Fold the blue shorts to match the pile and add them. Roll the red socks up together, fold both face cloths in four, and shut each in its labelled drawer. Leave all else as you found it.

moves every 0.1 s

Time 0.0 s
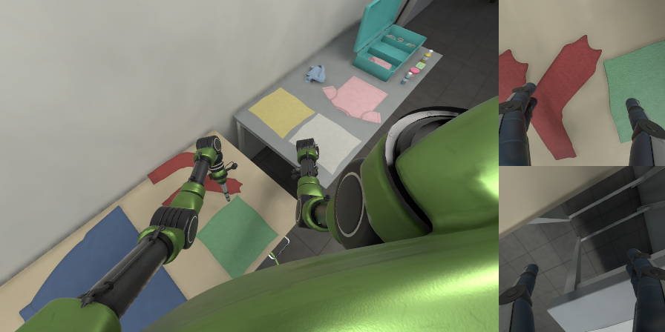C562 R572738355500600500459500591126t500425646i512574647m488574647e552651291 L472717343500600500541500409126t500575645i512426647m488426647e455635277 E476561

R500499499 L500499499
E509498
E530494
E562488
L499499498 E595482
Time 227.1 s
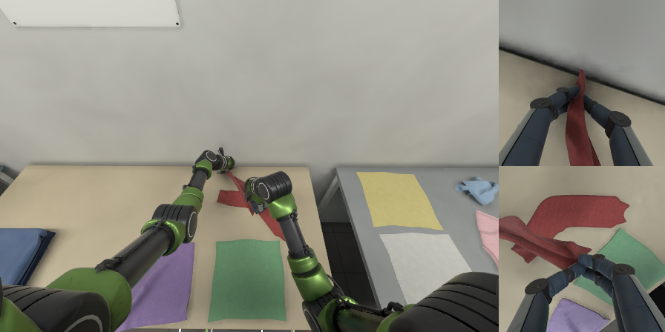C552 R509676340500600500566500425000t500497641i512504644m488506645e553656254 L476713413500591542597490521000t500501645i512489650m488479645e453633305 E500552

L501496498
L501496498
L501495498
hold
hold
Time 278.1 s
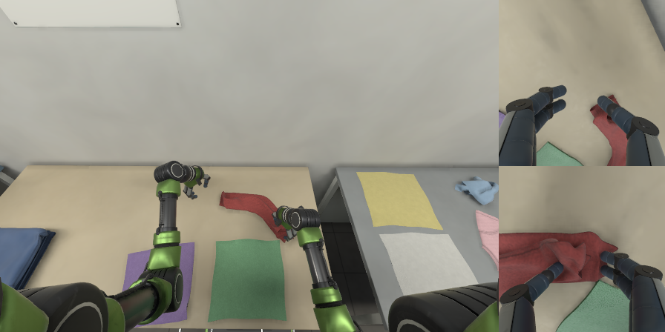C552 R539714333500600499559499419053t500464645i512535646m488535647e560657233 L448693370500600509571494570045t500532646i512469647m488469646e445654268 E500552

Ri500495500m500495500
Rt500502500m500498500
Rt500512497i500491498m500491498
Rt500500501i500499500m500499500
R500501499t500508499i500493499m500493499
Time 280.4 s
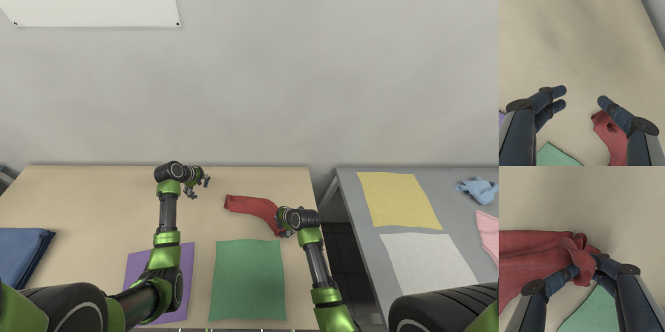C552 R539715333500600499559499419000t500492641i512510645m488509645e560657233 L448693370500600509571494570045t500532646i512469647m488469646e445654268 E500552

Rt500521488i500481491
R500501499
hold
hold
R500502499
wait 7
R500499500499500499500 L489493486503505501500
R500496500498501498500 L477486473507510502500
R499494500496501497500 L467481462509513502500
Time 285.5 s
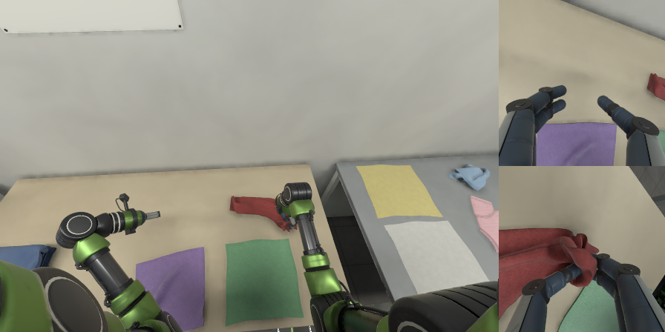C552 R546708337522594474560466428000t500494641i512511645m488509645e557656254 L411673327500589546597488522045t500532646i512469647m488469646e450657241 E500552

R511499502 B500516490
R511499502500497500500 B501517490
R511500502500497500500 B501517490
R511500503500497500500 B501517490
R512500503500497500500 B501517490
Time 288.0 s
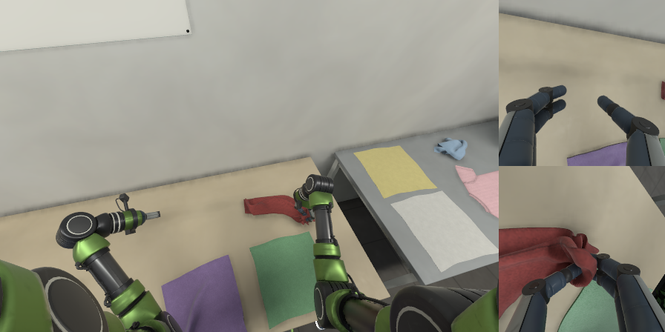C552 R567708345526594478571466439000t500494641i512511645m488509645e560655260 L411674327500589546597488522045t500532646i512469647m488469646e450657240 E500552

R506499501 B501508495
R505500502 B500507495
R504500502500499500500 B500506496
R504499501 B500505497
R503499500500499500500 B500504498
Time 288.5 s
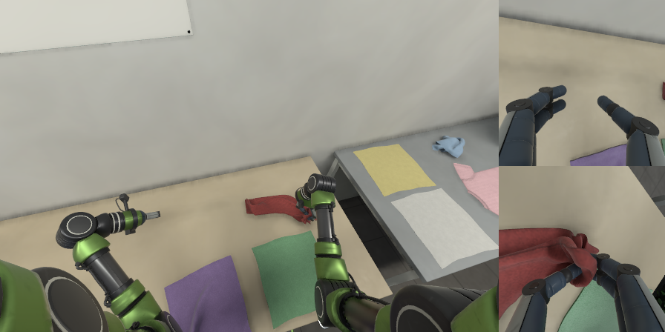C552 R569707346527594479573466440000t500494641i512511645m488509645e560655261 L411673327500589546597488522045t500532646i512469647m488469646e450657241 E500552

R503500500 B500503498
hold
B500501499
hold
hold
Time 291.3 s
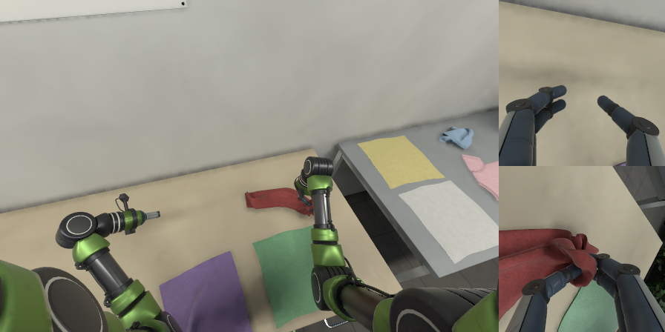C552 R568690347537588470568452445000t500494641i512511645m488509645e559653269 L411673327500589546597488522045t500532646i512469647m488469646e450657241 E500552

R495492505489500487500
R493494506489499486500
R491497507489499486500
R489500507489500486500
R488501508489500487500
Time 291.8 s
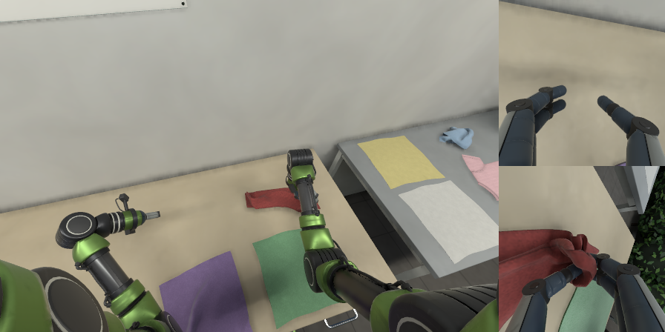C552 R565688350553573457557432454000t500494641i512511645m488509645e555649279 L411673327500589546597488522045t500532646i512469647m488469646e450657241 E500552

R488501508489500487500t500518490
R489502508490500486500
R489504508490500487500
R490507508490500487500
R490509507491500488500
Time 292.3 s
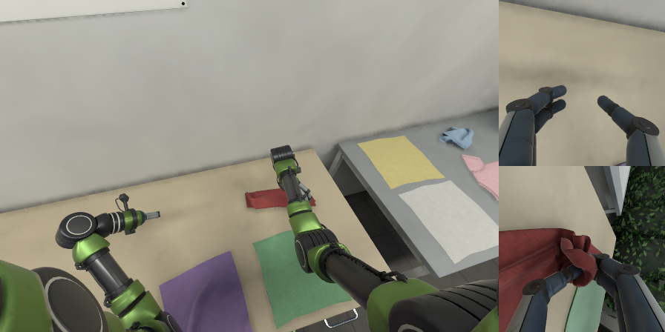C552 R561690353565555447543417465000t500495640i512510645m488509645e550644290 L411673327500589546597488522045t500532646i512469647m488469646e450657240 E500552

R491509507491500488500t500518490
R491509507491500488500
R491509506491499489500
R494506504494499492500
R497503502
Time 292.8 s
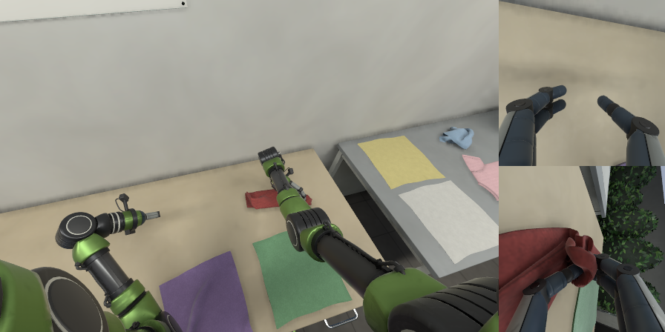C552 R558693355572539442530408476000t500495640i512510645m488509645e544635301 L411673327500589546597488522045t500532646i512469647m488469646e450657240 E500552

R499501500
R500500499500500500500
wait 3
Rt500517491i500481491m500481491
Rt500509495i500487494m500488494
Rt500491503i500504500m500505500
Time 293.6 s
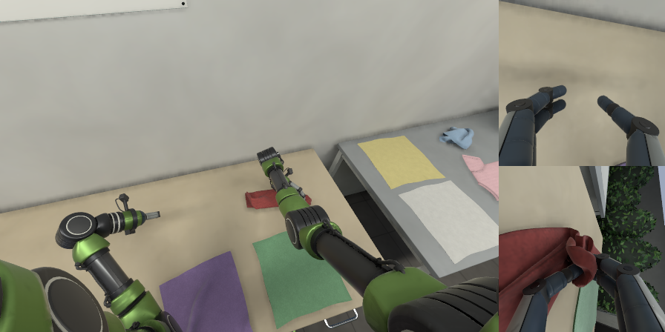C552 R558693356572538442529407476000t500495640i512510645m488509645e543633303 L411673327500589546597488522045t500532646i512469647m488469646e450657240 E500552

R500500500t500481505i500513501m500514501
R499499501t500479505i500515501m500516501
R498499501t500481503i500511501
R498501501501500501500t500486502m500505501
R497502501t500489501i500501500
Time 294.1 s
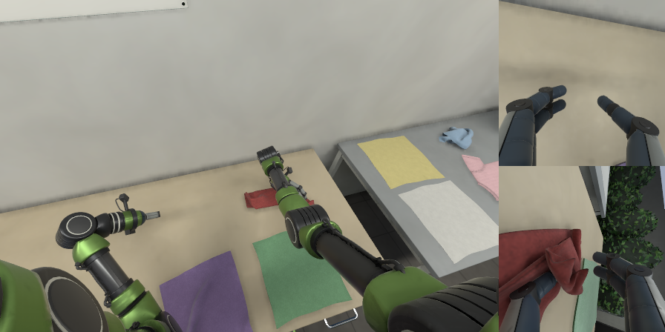C552 R557692357572539443530408475034t500473646i512524646m488524646e543633304 L411673327500589546597488522045t500532646i512469647m488469646e450657241 E500552

R495501503501500502500
R493500505501500502500t500494500
R491499506502500503500t500496500
R490498507502500503500
R489497508503500504500t500499500
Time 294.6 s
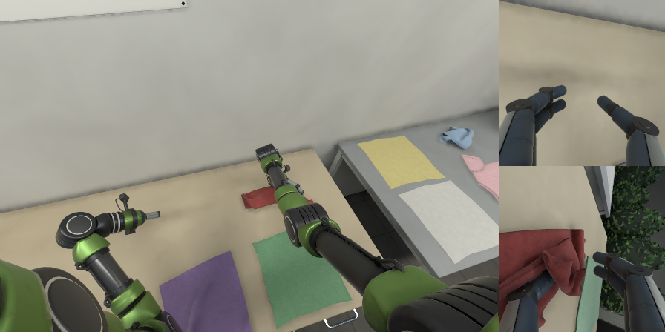C552 R554692359570544444534410473037t500470646i512524646m488524647e542632304 L411673327500589546597488522045t500532646i512469647m488469646e450657240 E500552

R489495508503500504500t500496500i500504500m500504500
R492491506506500507500
R495486504508500510500i500503500
R497483501510500512500t500502500
R498481501511500513500t500504500
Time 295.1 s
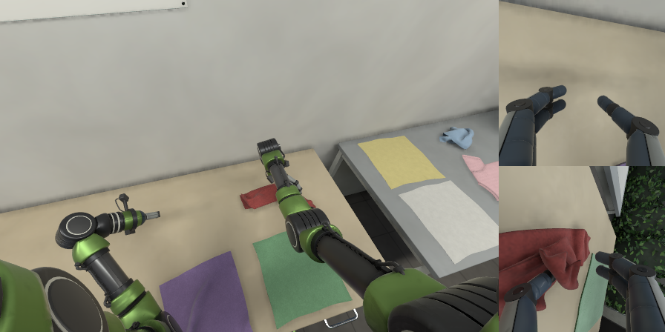C552 R551688361564557449544418464043t500468646i512528646m488528647e544635301 L411673327500589546597488522045t500532646i512469647m488469646e450657240 E500552

R499481500511500514500
R499482500511500514500t500497500i500505500m500505500
R503485498511500515500t500490500i500511500m500511500
R506489495511499515500
R509491492512499516500
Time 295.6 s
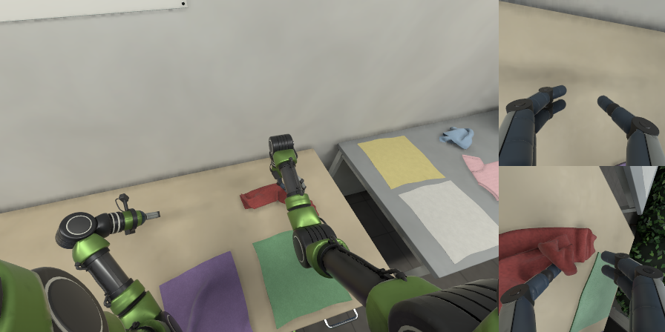C552 R550683362552574458558433454057t500462646i512536647m488536647e549642293 L411673327500589546597488522045t500532646i512469647m488469646e450657240 E500552

R510492491512498516500
R511493491512498517500
R511493491512498517500
R510494491512498517500
R510493491512498516500
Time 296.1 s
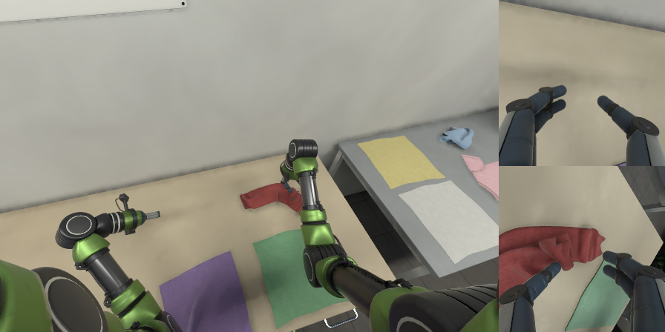C552 R554681359532591475574460446061t500460646i512538646m488539647e555648282 L411673327500589546597488522045t500532646i512469647m488469646e450657241 E500552

R510493490512498516500
R511493491513499516500
R511494491513499517500
R510494491512498516500
R507496493508499512500
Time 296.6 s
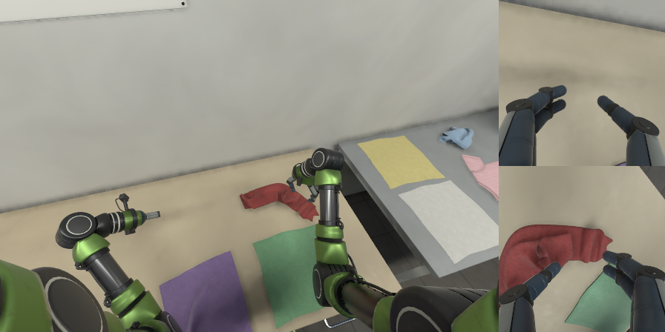C552 R557679356511599492581487443061t500460646i512539646m488539647e560653271 L411673327500589546597488522045t500532646i512469647m488469646e450657241 E500552

R504497496
hold
hold
hold
hold
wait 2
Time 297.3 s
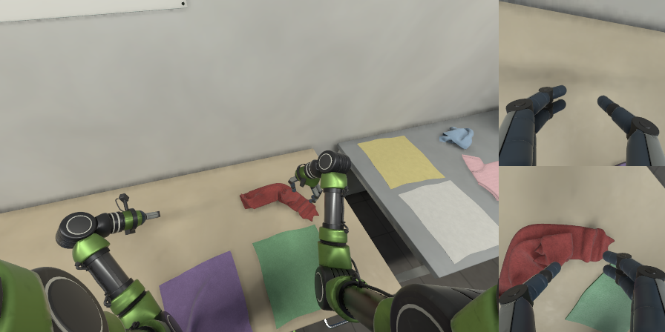C552 R558678356507600494581491443061t500460646i512539646m488539647e561653269 L411673327500589546597488522045t500532646i512469647m488469646e450657241 E500552

R505506494501501501500t500504500i500496500m500496500
R510512490502502501500t500505499i500495500m500495499
R514516486502503502500i500495500
R515517485503504502500t500505500i500495500m500495500
R516518484503504502500t500505500i500495500m500496500
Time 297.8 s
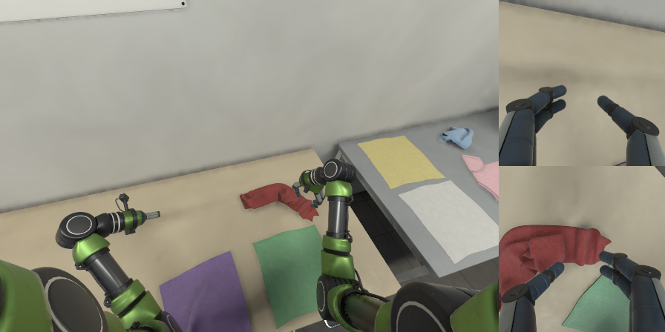C552 R561682352505600496580494440051t500465645i512533647m488534646e562655263 L411673327500589546597488522045t500532646i512469647m488469646e450657241 E500552

R516519485502504502500t500505500i500496500m500496500
R514519487502502502500i500497500
R511519490502501502500t500511497i500491498m500491498
R509519492t500502500i500498500m500499500
R508519493501500501500t500498501i500501501m500500501
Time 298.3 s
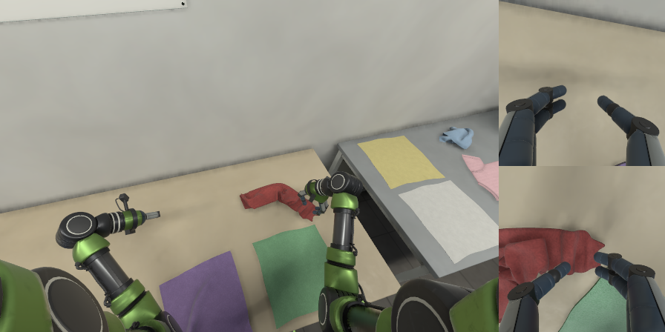C552 R567691348502600499578498438035t500474644i512526646m488527646e561656256 L411673327500589546597488522045t500532646i512469647m488469646e450657241 E500552

R507516493
R506513494i500502500
R506510494
R506509495
R506509495
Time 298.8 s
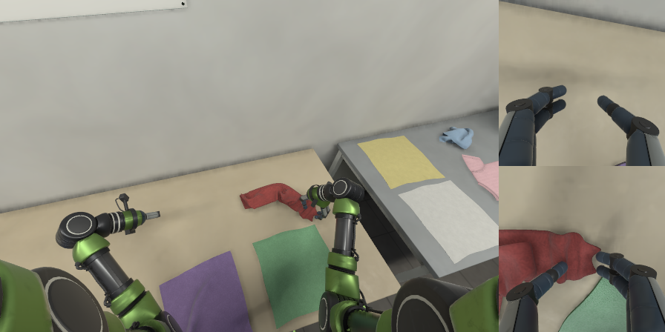C552 R569696346502600499578498438041t500470646i512529646m488529647e561657253 L411673327500589546597488522045t500532646i512469647m488469646e450657241 E500552

R506508495
R504506496
hold
hold
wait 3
R499498500
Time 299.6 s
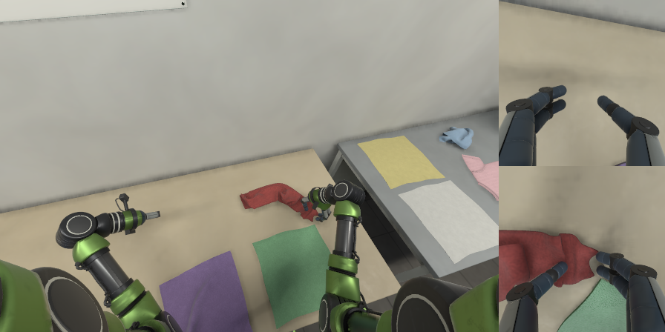C552 R571698345502600499578498438041t500470646i512529646m488529647e561657252 L411673327500589546597488522045t500532646i512469647m488469646e450657241 E500552

R498496500500501501500
R498494501
R497493501t500499500i500501500m500501500
R496494503
R495496504
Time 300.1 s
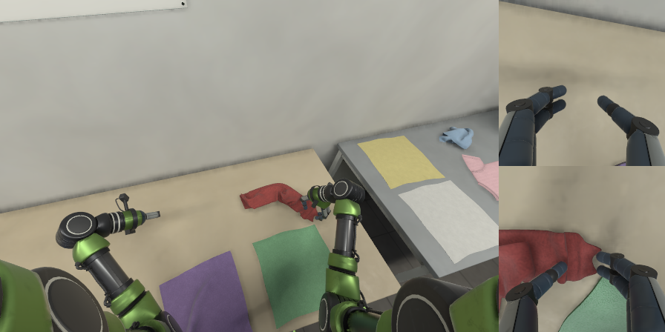C552 R569696345501600499578499437043t500469646i512529646m488529647e561657252 L411673327500589546597488522045t500532646i512469647m488469646e450657241 E500552

R495498505
R495500505
R495501504
R496503502
R497505501
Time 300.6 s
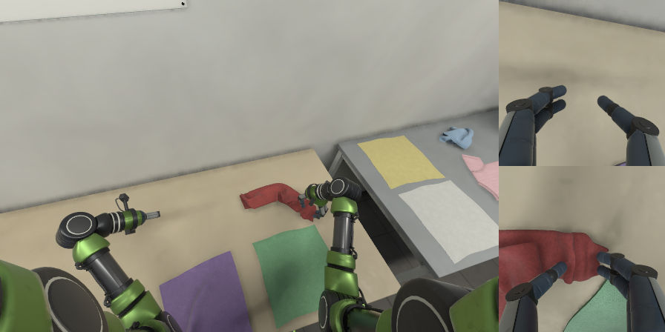C552 R568696347501600499578499437043t500469646i512530646m488529647e561656254 L411673327500589546597488522045t500532646i512469647m488469646e450657241 E500552

R498506500
hold
hold
hold
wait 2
R500501500
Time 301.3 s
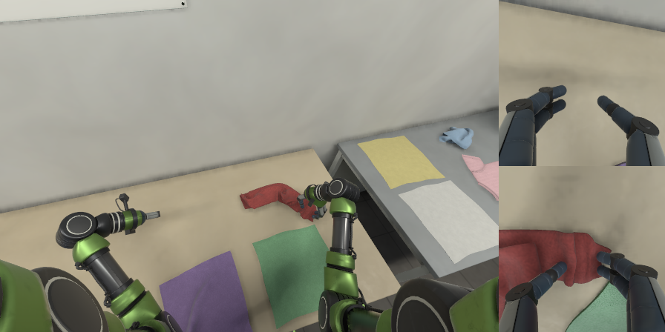C552 R567698347501600499578499437043t500469646i512530646m488529647e561656254 L411673327500589546597488522045t500532646i512469647m488469646e450657241 E500552

R500502500
R500503499
R500503499
hold
Rt500499500
R501502499
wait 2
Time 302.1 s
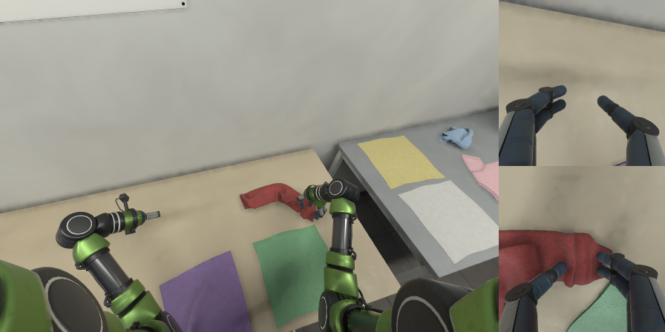C552 R567699348501600500578499437043t500469645i512530646m488530647e561656254 L411673328500589546597488522045t500532646i512469647m488469646e450657241 E500552

Rt500504499i500497499m500496499
Rt500517495i500487497m500487497
Rt500527490i500479494m500479494
R500502499t500526489i500479493m500478493
Rt500513496i500487497m500487497
R500501499t500501503i500496501m500496501
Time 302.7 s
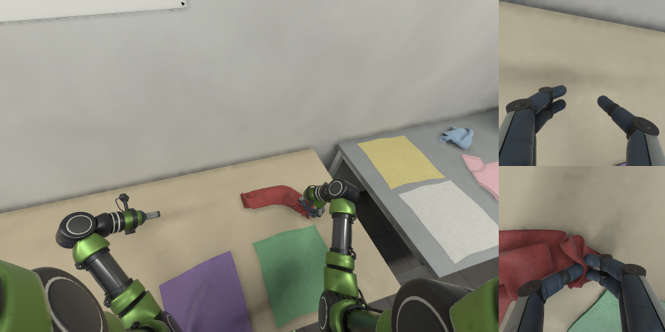C552 R567700348501600499578499437001t500493637i512511642m488511642e561656254 L411673327500589546597488522045t500532646i512469647m488469646e450657241 E500552

Rt500497504i500500502m500500502
R500501499t500496504i500501502m500501502
R500502499t500496503
Rt500496503i500502502m500502502
hold
Rt500496503m500503502
Rt500495502i500503501m500503501
R501502499t500492502i500505501m500506501
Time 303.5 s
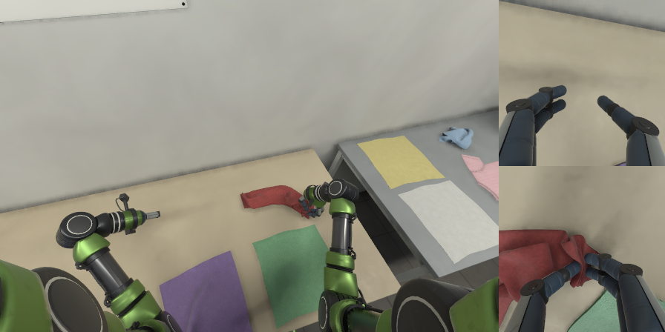C552 R567699348501600500578499437006t500489643i512513645m488512645e561656254 L411673328500589546597488522045t500532646i512469647m488469646e450657241 E500552

Rt500489502i500508501m500509501
Rt500489503i500508502m500509502
R500502498t500490502i500507501m500508501
Rt500491502i500506501m500506501
Rt500501500i500499500m500498500
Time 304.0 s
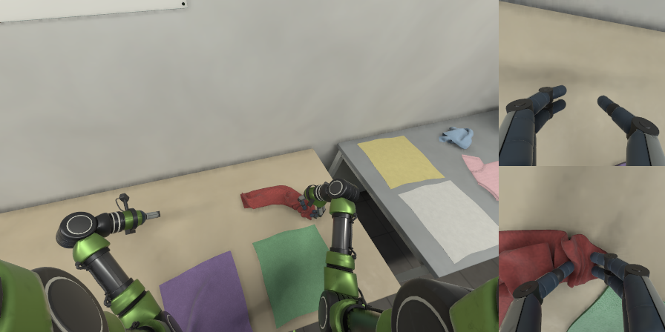C552 R567699348501600500578499437024t500480644i512521646m488521646e561656254 L411673328500589546597488522045t500532646i512469647m488469646e450657241 E500552

Rt500513496i500489497m500488497
R500502499t500523490i500480493m500480493
Rt500525487i500479491m500479491
R500500499t500518491i500484494m500484494
R500501499m500485494
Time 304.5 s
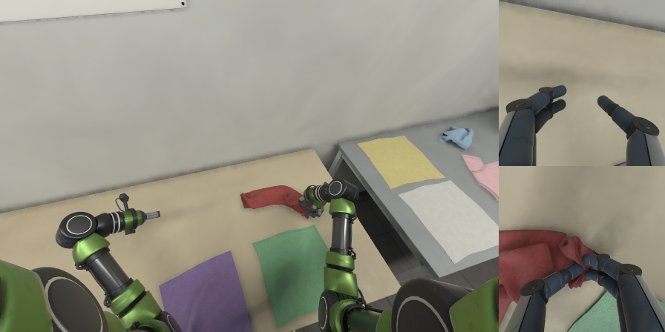C552 R567700348501600499578499437000t500493640i512509643m488509643e561656254 L411673327500589546597488522045t500532646i512469647m488469646e450657241 E500552

hold
Rt500518490i500485493m500484493
R500502499t500517491i500486494m500485494
Rt500516492m500486494
hold
Rt500515493i500487495m500487495
Rt500518490i500485493m500484493
Rt500519490i500484493
Rt500519489m500483492
hold
Ri500483492
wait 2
R501503498t500516491i500486494m500485494
R503503497t500505498i500495498m500495498
R504503496t500488503i500509502m500509502
R505503495t500483505i500515503m500514503
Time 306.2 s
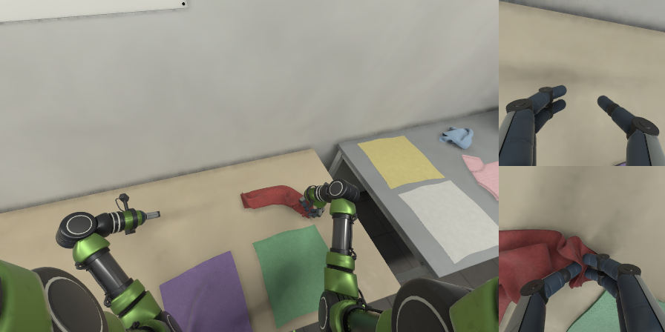C552 R568700348501600500578499437001t500491642i512509644m488510644e561656254 L411673328500589546597488522045t500532646i512469647m488469646e450657241 E500552

R505503495t500482504i500516503m500515503
R506503494t500479503i500520502m500519502
R506504495t500482503i500515502
R505505495t500479502i500518501m500519501
R505505495t500482501i500514500m500515500
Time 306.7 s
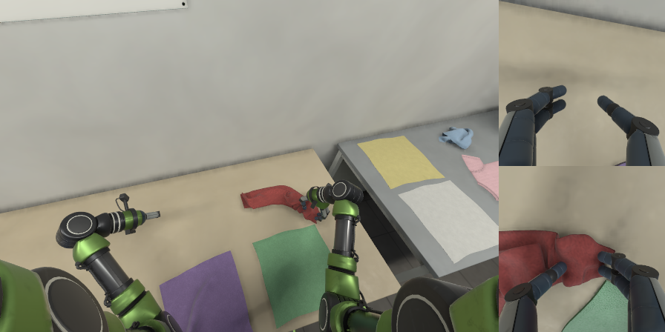C552 R570699346501600500578499437050t500466645i512534647m488534647e561657253 L411673328500589546597488522045t500532646i512469647m488469646e450657241 E500552

R505505494t500481499i500516499m500516499
R505505494t500482499i500515499m500514499
R505505494t500485499i500513499m500513499
R504503495t500495500i500505500m500505500
R503502496t500511501i500492501m500490501
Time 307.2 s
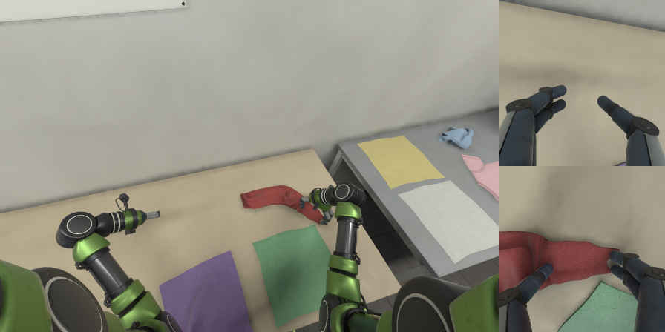C552 R571699345500600500578500437082t500449644i512547646m488549646e561657252 L411673328500589546597488522045t500532646i512469647m488469646e450657241 E500552

R501501498t500526498i500480499m500478499
Rt500536494i500473497m500472497
Rt500531492i500476496m500476496
Rt500518495i500483497m500484497
Rt500504501i500492500m500492500
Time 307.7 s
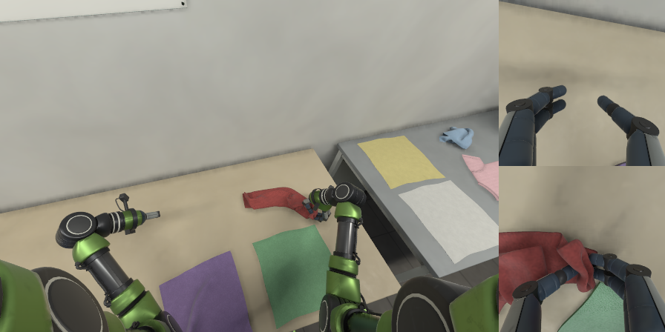C552 R571700344501600499578499437011t500489638i512516642m488517643e561657251 L411673327500589546597488522045t500532646i512469647m488469646e450657241 E500552

Rt500497504i500498502m500498502
Rt500495504i500501502m500501502
Rt500496503i500502502m500501502
Rt500497502m500501501
Rt500497502m500501501
Rt500497502i500502501
hold
R500499499t500497501i500502501m500502500
Rt500493501i500505501m500505501
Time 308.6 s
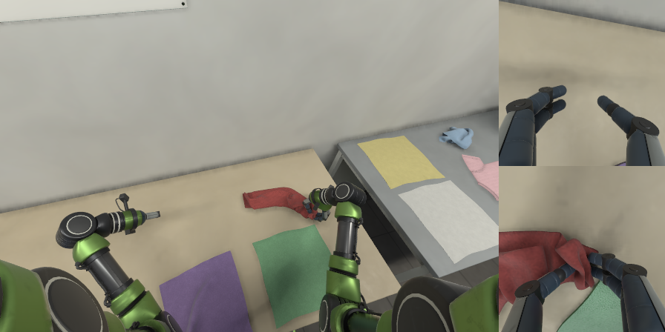C552 R571699344501600499578499437018t500483644i512517646m488518646e561657252 L411673328500589546597488522045t500532646i512469647m488469646e450657241 E500552

R501498498t500489502i500509501m500509501
R503498497t500484502i500516501m500515501
R504499496t500491501i500508500m500507500
R505499495t500485500i500512500m500511500
R504500496t500491500i500505500m500505500
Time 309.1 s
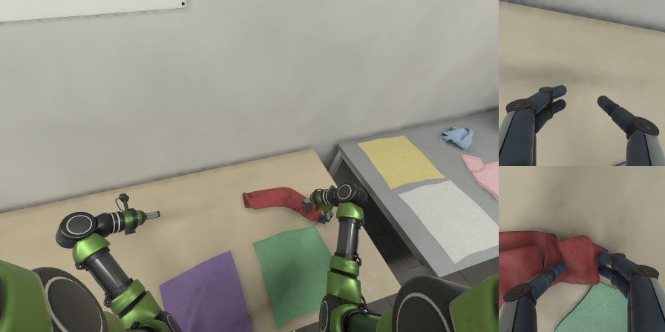C552 R573699343501600499578499437052t500464646i512533647m488533647e561657251 L411673327500589546597488522045t500532646i512469647m488469646e450657241 E500552

R504500496t500486499i500510500m500510500
Rt500489499
hold
hold
Rt500499500i500499500m500499500
Rt500508501i500495500m500495500
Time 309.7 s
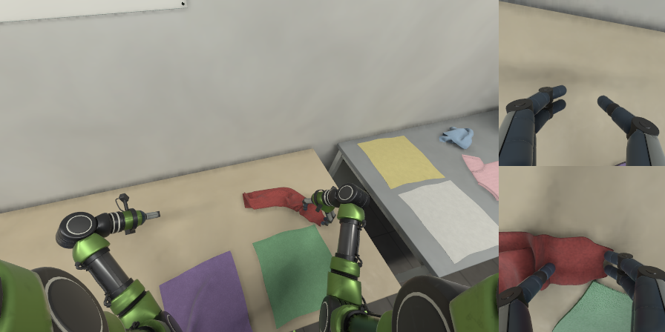C552 R573699342501600499578499437071t500452645i512540647m488540647e561657250 L411673327500589546597488522045t500532646i512469647m488469646e450657241 E500552

Rt500515500i500490499m500490499
Rt500520498i500487498m500486498
Rt500514498
Ri500492499m500492499
Rt500502500i500495500m500495500
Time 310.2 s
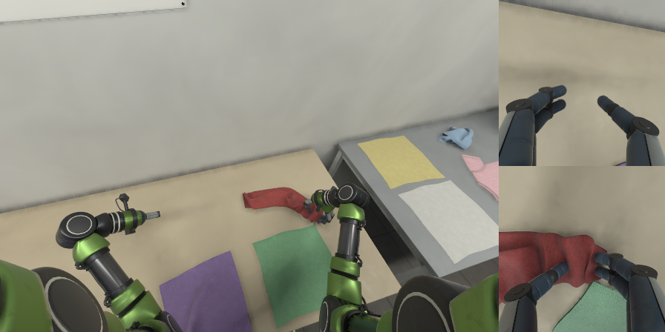C552 R573699342501600499578499437036t500472644i512526645m488525645e561657250 L411673327500589546597488522045t500532646i512469647m488469646e450657241 E500552

Rt500500501i500497501m500497501
Rm500499501
Rt500499501
hold
hold
Ri500500501
hold
Rt500499501
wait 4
R500495499
R500490500t500504499i500497499m500497500
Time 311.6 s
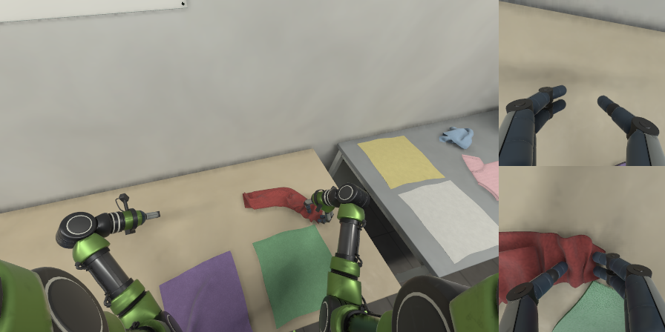C552 R573699342501600499578499437036t500471646i512524647m488524646e561657250 L411673327500589546597488522045t500532646i512469647m488469646e450657241 E500552

R499486500t500507498i500494498m500495499
R499485500t500512496i500490497m500491498
R501488499499499499500t500519493i500485495m500485495
R503491498t500520493i500484495m500484495
Rt500494504i500508503m500508503
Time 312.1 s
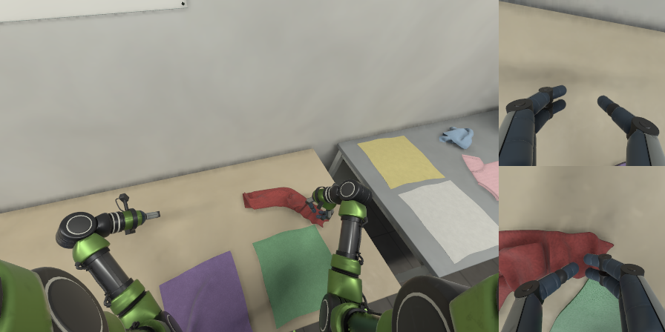C552 R574694342502600499578498438001t500490639i512509642m488509642e561657252 L411673327500589546597488522045t500532646i512469647m488469646e450657241 E500552

R502498498500500500500m500513505
hold
hold
R502501498t500494500i500506500m500506500
R504502497t500494500i500506500m500506500
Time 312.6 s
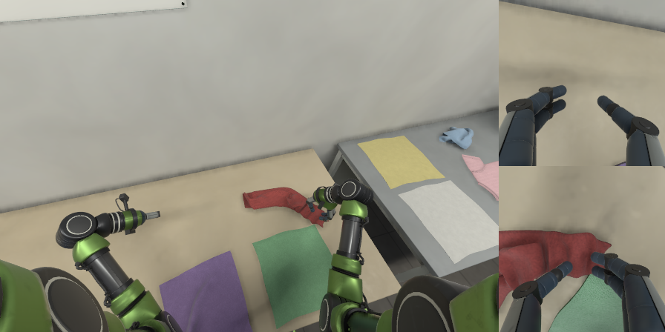C552 R574693342502600499578498438028t500477645i512522646m488522647e561657252 L411673327500589546597488522045t500532646i512469647m488469646e450657241 E500552

R505503495
R506504495500501501500
R505506495
R504508496
R503509497
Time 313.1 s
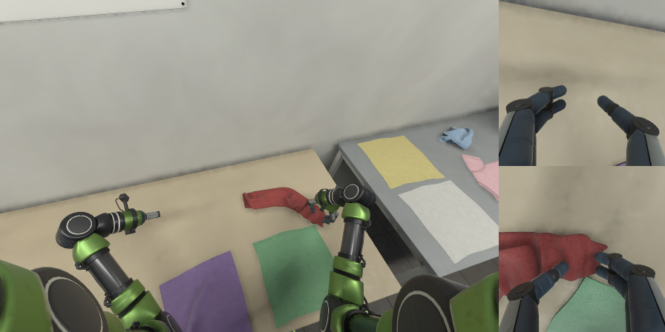C552 R576696341501600499578499437037t500472645i512527646m488527647e561657250 L411673327500589546597488522045t500532646i512469647m488469646e450657241 E500552

R502509498
hold
hold
hold
hold
R500500499
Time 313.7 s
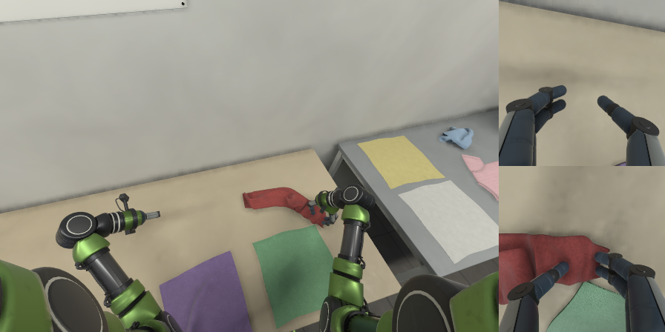C552 R576698340501600499578499437037t500472645i512527646m488527647e561657250 L411673327500589546597488522045t500532646i512469647m488469646e450657241 E500552

R500501499
hold
R500502499
hold
R500502499
